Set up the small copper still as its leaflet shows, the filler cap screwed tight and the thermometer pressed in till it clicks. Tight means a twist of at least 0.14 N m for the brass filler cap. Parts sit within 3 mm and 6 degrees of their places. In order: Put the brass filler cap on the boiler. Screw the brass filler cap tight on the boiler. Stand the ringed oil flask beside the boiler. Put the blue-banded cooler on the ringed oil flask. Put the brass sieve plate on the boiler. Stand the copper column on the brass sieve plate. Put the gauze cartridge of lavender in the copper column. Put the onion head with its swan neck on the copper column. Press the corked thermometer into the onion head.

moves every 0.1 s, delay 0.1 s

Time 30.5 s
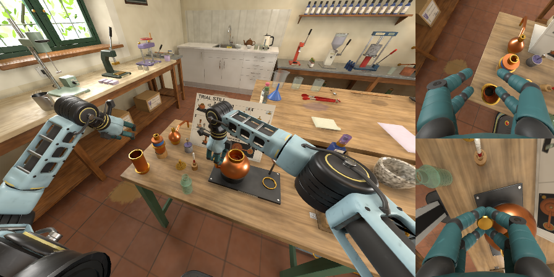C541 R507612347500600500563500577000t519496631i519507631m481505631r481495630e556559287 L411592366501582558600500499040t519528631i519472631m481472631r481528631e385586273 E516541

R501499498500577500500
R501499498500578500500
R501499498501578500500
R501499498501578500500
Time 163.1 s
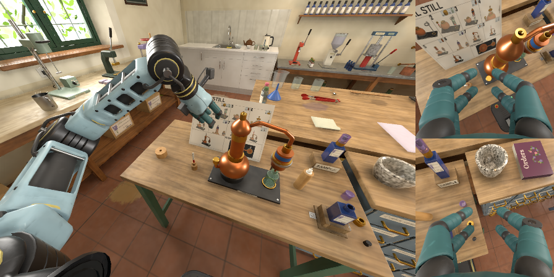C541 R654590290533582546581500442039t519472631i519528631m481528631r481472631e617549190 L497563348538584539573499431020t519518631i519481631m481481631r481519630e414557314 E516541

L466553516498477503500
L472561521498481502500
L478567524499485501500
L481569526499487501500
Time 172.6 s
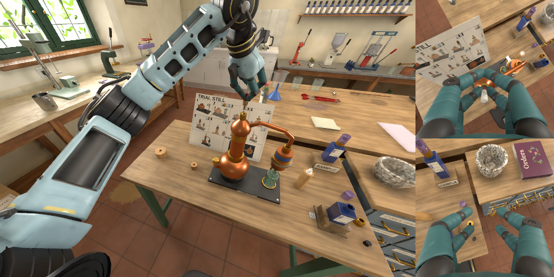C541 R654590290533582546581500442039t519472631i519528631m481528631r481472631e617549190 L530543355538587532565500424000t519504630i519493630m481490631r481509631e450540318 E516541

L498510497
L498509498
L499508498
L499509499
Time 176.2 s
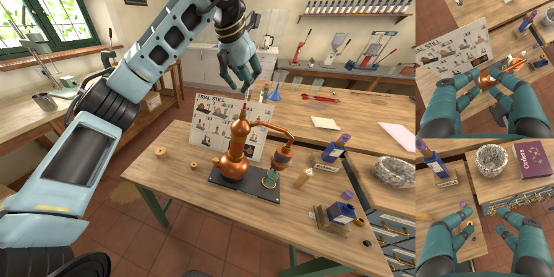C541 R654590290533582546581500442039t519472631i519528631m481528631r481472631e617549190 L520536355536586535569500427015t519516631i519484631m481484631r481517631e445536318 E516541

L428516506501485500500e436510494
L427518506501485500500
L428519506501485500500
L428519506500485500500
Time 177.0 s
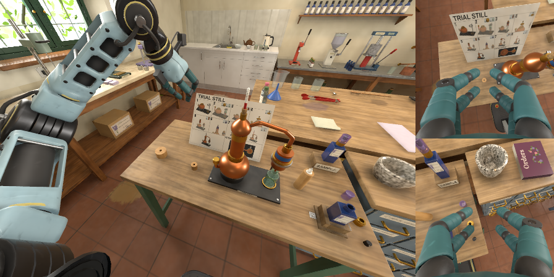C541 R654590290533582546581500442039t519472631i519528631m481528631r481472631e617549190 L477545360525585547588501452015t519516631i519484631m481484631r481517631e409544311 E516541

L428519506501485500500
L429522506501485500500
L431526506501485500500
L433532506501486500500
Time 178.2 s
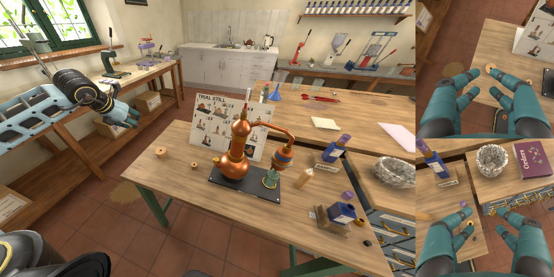C541 R654590290533582546581500442039t519472631i519528631m481528631r481472631e618549190 L421580366505583556600500491015t519516631i519484631m481484631r481516631e377552274 E516541

L468539501501494500500
L479526500501496500500
hold
hold
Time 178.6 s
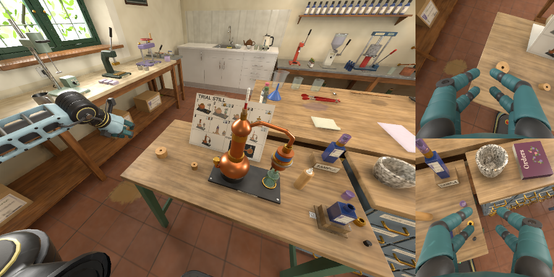C541 R654590290533582546581500442039t519472631i519528631m481528631r481472631e618549190 L411591367501582557600500498015t519516631i519484631m481484631r481516631e376551268 E516541

hold
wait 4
L501499499
L502499499
hold
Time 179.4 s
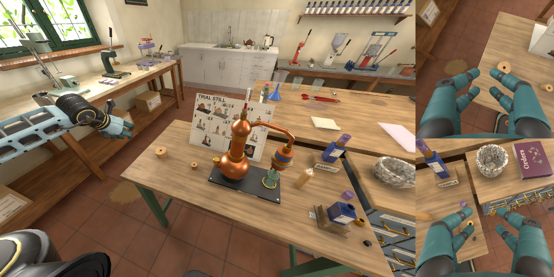C541 R654590290533582546581500442039t519472631i519528631m481528631r481472631e618549190 L411592367501582557600500498015t519516631i519484631m481484631r481516631e375551267 E516541

hold
hold
hold
hold
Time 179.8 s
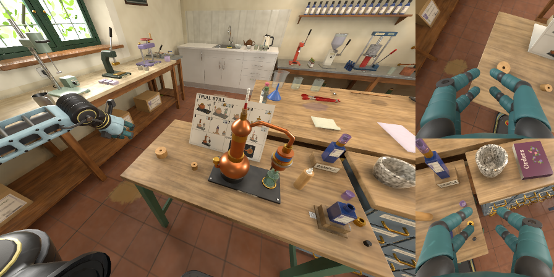C541 R654590290533582546581500442039t519472631i519528631m481528631r481472631e618549190 L411592367501582557600500498015t519516631i519484631m481484631r481516631e375551267 E516541

hold
hold
hold
hold
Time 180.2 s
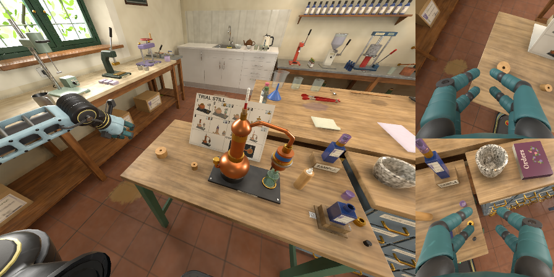C541 R654590290533582546581500442039t519472631i519528631m481528631r481472631e618549190 L411592367501582557600500498015t519516631i519484631m481484631r481516631e375551267 E516541

hold
hold
hold
hold
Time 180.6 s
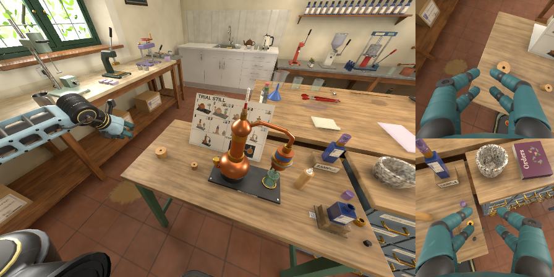C541 R654590290533582546581500442039t519472631i519528631m481528631r481472631e618549190 L411592367501582557600500498015t519516631i519484631m481484631r481516631e375551267 E516541

done
